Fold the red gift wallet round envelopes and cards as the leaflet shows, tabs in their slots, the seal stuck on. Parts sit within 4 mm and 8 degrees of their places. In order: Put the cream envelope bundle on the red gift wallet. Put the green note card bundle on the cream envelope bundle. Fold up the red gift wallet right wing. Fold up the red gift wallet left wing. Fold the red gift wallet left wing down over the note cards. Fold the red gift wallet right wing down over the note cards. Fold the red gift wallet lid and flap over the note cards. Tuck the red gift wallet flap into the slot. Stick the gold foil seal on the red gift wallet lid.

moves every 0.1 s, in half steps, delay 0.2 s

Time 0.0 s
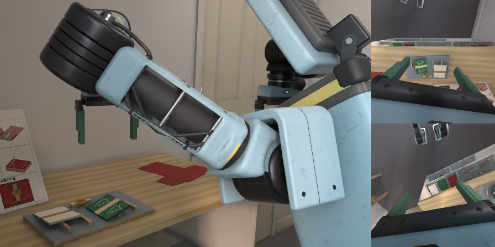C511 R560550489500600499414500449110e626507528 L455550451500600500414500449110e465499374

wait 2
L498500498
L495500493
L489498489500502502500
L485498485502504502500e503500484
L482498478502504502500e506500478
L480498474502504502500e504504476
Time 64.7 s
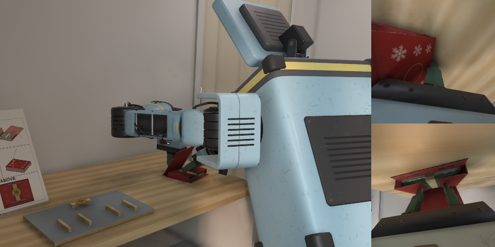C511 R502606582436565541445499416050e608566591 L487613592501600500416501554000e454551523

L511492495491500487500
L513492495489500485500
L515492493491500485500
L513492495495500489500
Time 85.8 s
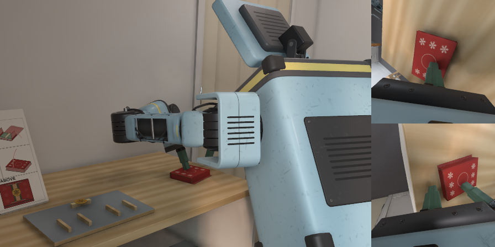C511 R523606598477591466449459424000e610557594 L503606581536590477424543549000e455554523

R541480508513500491500 L434478428507504509540e449476423
R520490504 L418494410507506511533e443488398
L416500408507508511500e452490395
R500502500 L418502408507508511500
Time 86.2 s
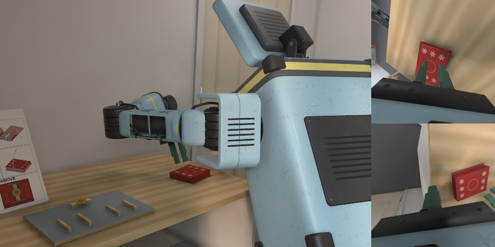C511 R536599601485597480446475420000e620550598 L495598573532593479423538551034e448549514

L418502408507508511500
L416504408507508511500
L416502410507508511500
R500500500 L418502410507508511500
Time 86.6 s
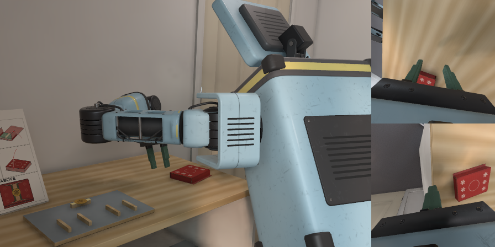C511 R537599601486597480446476420000e620550598 L477598553523596484423528558052e439547490

L418502408507506511500
L418502408507506511500
L418502410509508511500
L418502410509508511500
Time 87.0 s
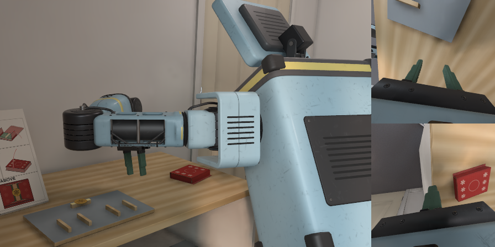C511 R537599601486597480446475420000e620550598 L459598534515598489425518563052e437545464

L418502410509506511500e534486397
L420502410507506511500e539494407
L425502417507506511500
L442500434505506509500
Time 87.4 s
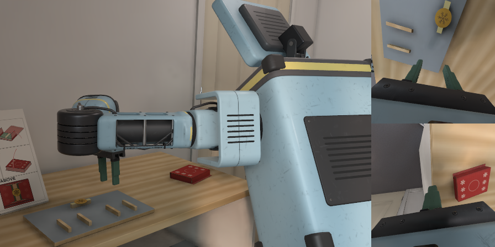C511 R537599601486597480446475420000e620550598 L440599514506600495427508568052e443542440

L462500456504504504500
L480500480
hold
hold
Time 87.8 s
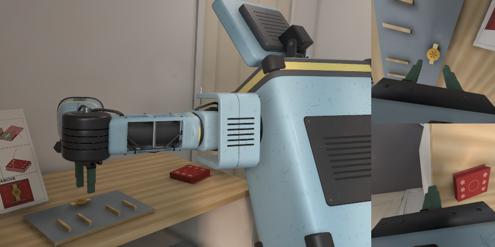C511 R537599601486597480446475420000e620550598 L428599500501600500430501571052e450540427

hold
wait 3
L500500498
hold
hold
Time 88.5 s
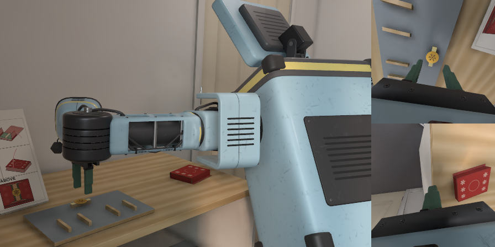C511 R537599601486597480446475420000e620550598 L427599499500600500430500571052e450540426

hold
L497520492500500500492
L496540484
L495542487
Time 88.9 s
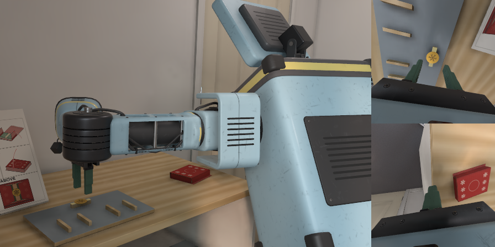C511 R537599601486597480446475420000e620550598 L427599499500600500430500571052e450540426

L498532496
L500520500
hold
hold
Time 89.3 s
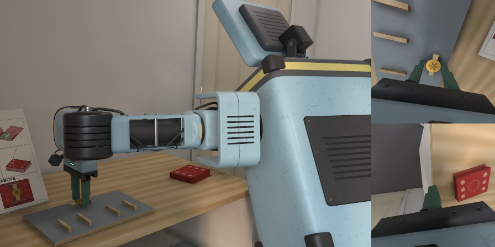C511 R537599601486597480446475420000e620550598 L426607497501600500430501571044e451540425

hold
hold
L500500502
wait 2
L498502500500500500490
hold
L500502500
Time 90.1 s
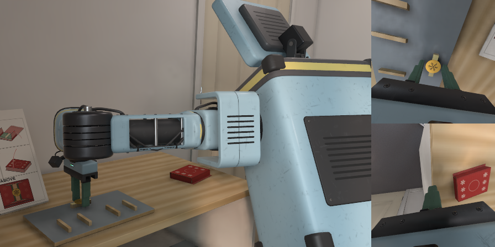C511 R537599601486597480446475420000e620550598 L426608497500600500430500571044e451540425

L500500500500500500497
L500500500
hold
L500500500
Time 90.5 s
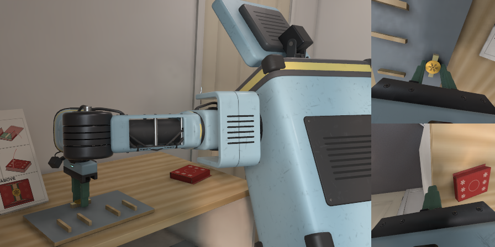C511 R537599601486597480446475420000e620550598 L426608497501600500430501571035e451540425

hold
hold
L500498500500500502496
hold
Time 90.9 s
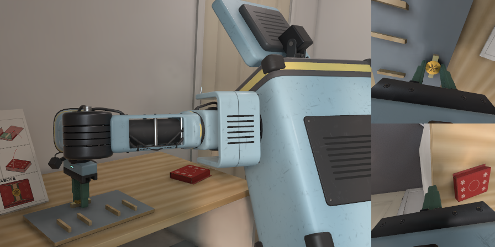C511 R537599601486597480446475420000e620550598 L426609497501600500430501571034e451540426

hold
hold
hold
hold
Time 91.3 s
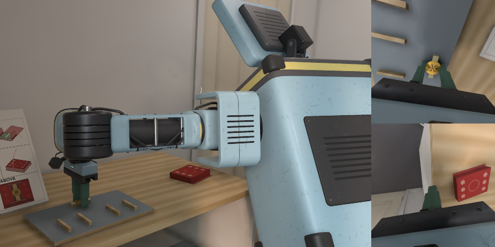C511 R537599601486597480446475420000e620550598 L426609497500600500430500571034e451540425

hold
hold
hold
hold
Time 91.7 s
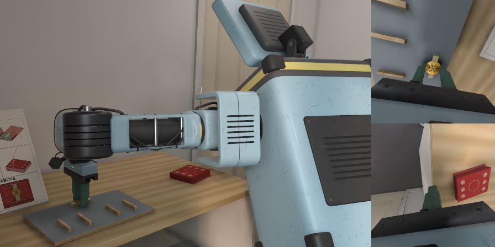C511 R537599601486597480446475420000e620550598 L426609497500600500430500571033e451540425

L500496500
hold
L500496500
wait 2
L500460500
L500426500e505506492
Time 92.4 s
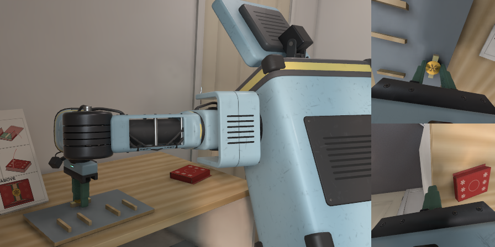C511 R537599601486597480446475420000e620550598 L426608497500600500430500571033e451540425

L500442500e505504492
L502480498500500498500e502500496
L500500498
hold
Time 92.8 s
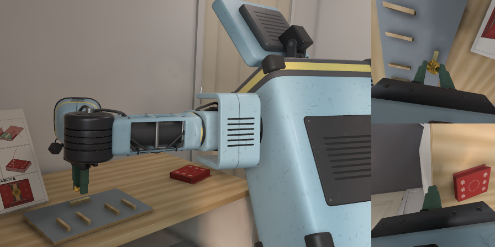C511 R537599601486597480446475420000e620550598 L426598497499600500430499571030e452540424

hold
L518500520500498500500
L540498542
L559498562500496500500
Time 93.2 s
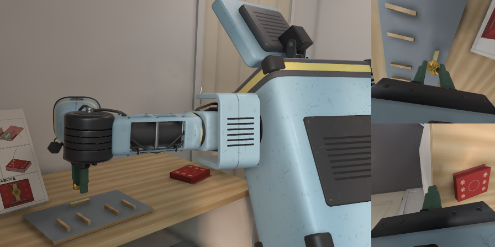C511 R537599601486597480446475420000e620550598 L426598497500600500430500571030e452540424

L568498571500494500500
L571498577500494500500
L573496577500494500500
L573498577500496500500
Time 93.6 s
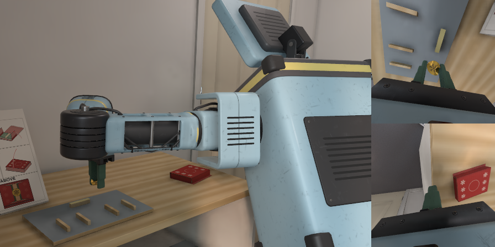C511 R537599601486597480446476420000e620550598 L437598509500600500428500569030e447541432

L573498577500496500500
L573500577500494500500
L573500577500494500500
L573500577500494500500e484504603
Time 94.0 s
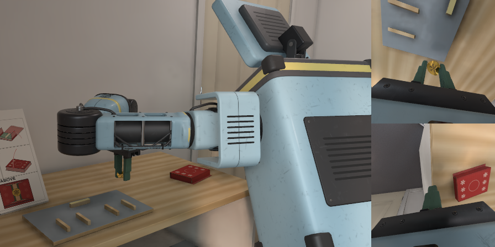C511 R537599601486597480446476420000e620550598 L453597525500600500425500566030e440543450

L573500577500494500500e492502606
L573498577502494500500
L573500575
R500500500 L573500577500494498500
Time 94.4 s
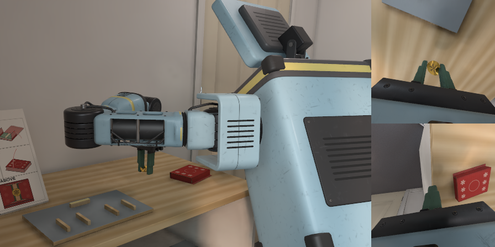C511 R537599601486597480446476420000e620550598 L470597542499600500422500563030e437545473

L573500577500492498500
L573500577500494500500
L573500577502494500500e539498600
L571502575502494500500
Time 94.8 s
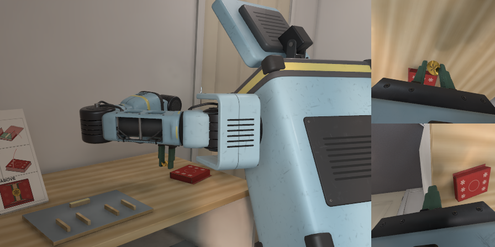C511 R537599601486597480446476420000e620550598 L486597558500600499419501559030e441548496

L568504571502496500500
L551510553500498500500
L533514535
L514510517
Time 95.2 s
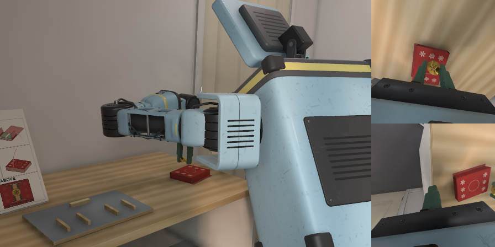C511 R537599601486597480446476420000e620550598 L501598574500600500417500556030e450548517

hold
L500500500
hold
hold
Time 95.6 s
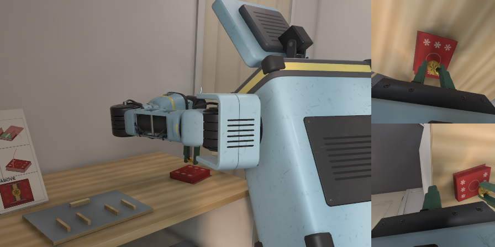C511 R537599601486597480446476420000e620550598 L506600579500600500417500555030e454549523

hold
hold
hold
L500502500
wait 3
L498516498
L496530498
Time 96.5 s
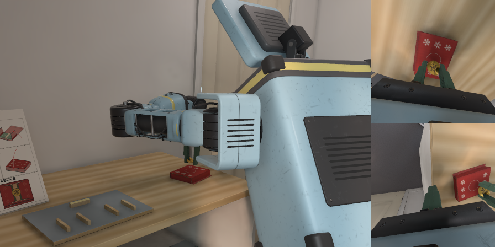C511 R537599601486597480446475420000e620550598 L506600579500600500417500555030e454549523

L496532498
L498524500
L500514500
hold
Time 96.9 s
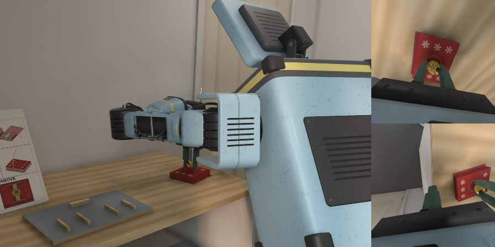C511 R537599601486597480446475420000e620550598 L505605579500600500417500555030e454552522

L500500500
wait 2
L500500500500502500504
hold
L500502500500500500500
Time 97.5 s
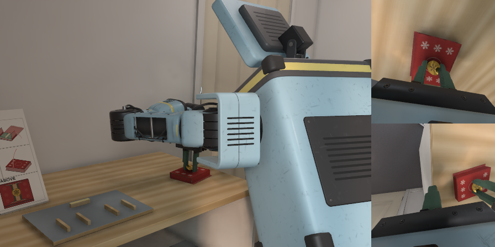C511 R537599601486597480446475420000e620550598 L505607579500600500417500556030e454553522

hold
hold
hold
L500500500500500500504
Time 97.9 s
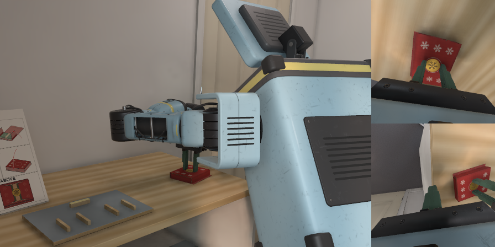C511 R537599601486597480446475420000e620550598 L505607579500600500417500556034e454553522

hold
hold
hold
L500500500500500500506
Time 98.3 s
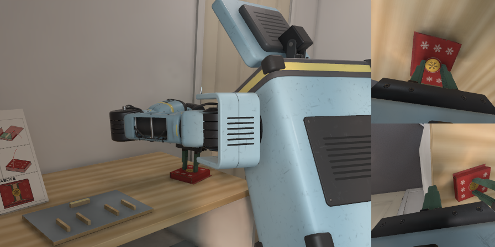C511 R537599601486597480446475420000e620550598 L505607579500600500417500556038e454553522

hold
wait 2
L500498500
L500492500
L500492500
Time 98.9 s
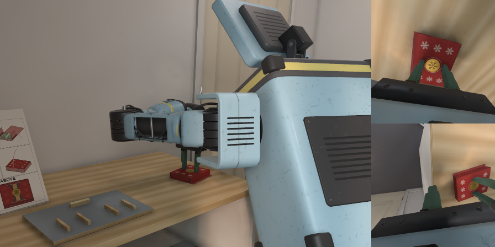C511 R537599601486597480446475420000e620550598 L505607579500600500417500556044e454553522

L500496500
hold
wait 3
L500500500500500500465
hold
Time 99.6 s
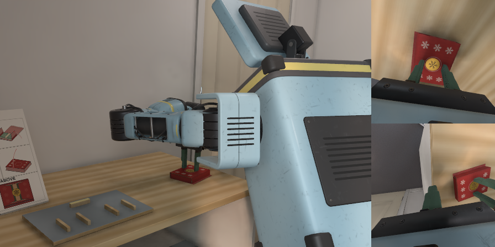C511 R537599601486597480446475420000e620550598 L505605579500600500417500556044e454552522

hold
hold
hold
hold
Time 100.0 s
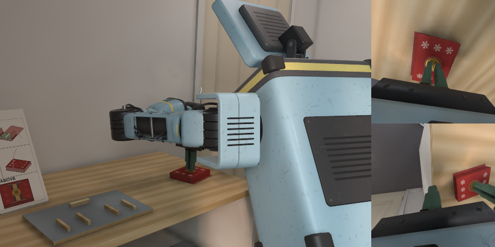C511 R537599601486597480446475420000e620550598 L505605579500600500417500556008e454552522

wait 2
L500502500
L500506500
L500512500
L500514502
L500512502
hold
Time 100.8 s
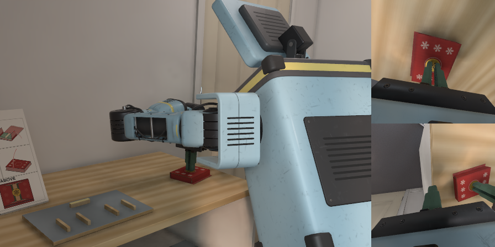C511 R537599601486597480446475420000e620550598 L505607579500600500417500556008e454553522

hold
hold
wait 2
L500488500e498486500
L498464496500500500540e494472497
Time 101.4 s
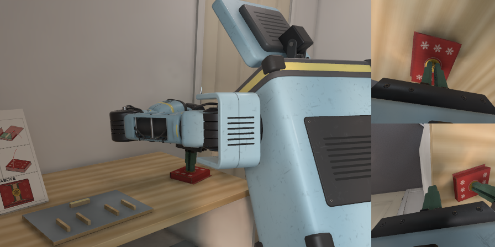C511 R537599601486597480446476420000e620550598 L505607579500600500417500556008e454553522

L490434479502500500540
L482420458500500500540
L477418448500500500540
L477426448
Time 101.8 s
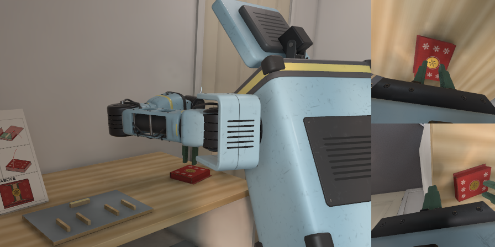C511 R537599601486597480446475420000e620550598 L504597576500600500417500556036e452548520

L484446458
L490466473
L495484487
hold
